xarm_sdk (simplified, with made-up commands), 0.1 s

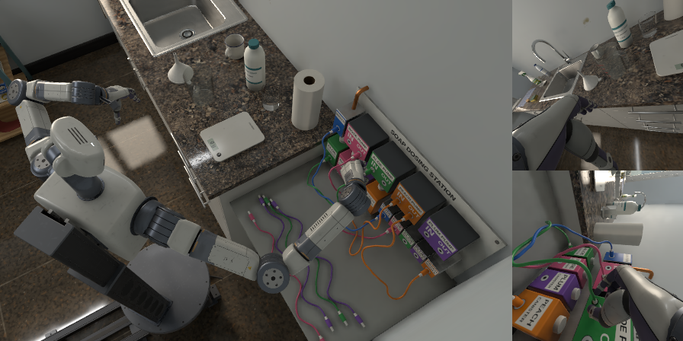R 555 -672 227, 64 -42 -64, 55 83 0, 10, tips 16 29 124, 16 64 125, 7 44 69, -10 41 61, -22 40 56. L 402 198 271, 0 0 -100, -100 0 0, 96, tips 15 12 123, 21 -106 124, 4 -106 125, -13 -107 122, -28 -104 102. Base. Camera -152 -688 1375, 42 26 -87, 47 -88 -4
right.set_servo_cartesian([554.8, -672.2, 227.1, 179.6, 49.9, 146.2])
right.set_gripper_position(86)
right.move_thumb(15.6, 29.1, 124.1)
right.move_index(15.6, 64.1, 124.9)
right.move_middle(6.8, 43.6, 68.6)
right.move_ring(-9.9, 40.9, 61.3)
right.move_little(-21.6, 39.8, 55.5)
left.set_servo_cartesian([401.9, 198.3, 271.5, 179.9, 0.0, -89.9])
left.set_gripper_position(850)
left.move_thumb(15.1, 12.0, 123.1)
left.move_index(21.1, -105.7, 124.2)
left.move_middle(4.0, -106.2, 125.3)
left.move_ring(-12.5, -106.9, 121.5)
left.move_little(-28.1, -104.4, 102.2)
base.move(0.0, 0.0, 0.0)

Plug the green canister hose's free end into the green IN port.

right.set_servo_cartesian([554.6, -672.2, 226.8, 179.5, 49.8, 146.2])
right.set_gripper_position(87)
right.move_thumb(14.8, 28.8, 124.7)
right.move_index(15.6, 64.0, 124.8)
right.move_middle(6.3, 43.9, 71.0)
right.move_ring(-9.9, 40.9, 64.1)
right.move_little(-21.5, 39.8, 58.3)
left.set_servo_cartesian([401.8, 198.5, 271.6, 180.0, 0.0, -89.9])
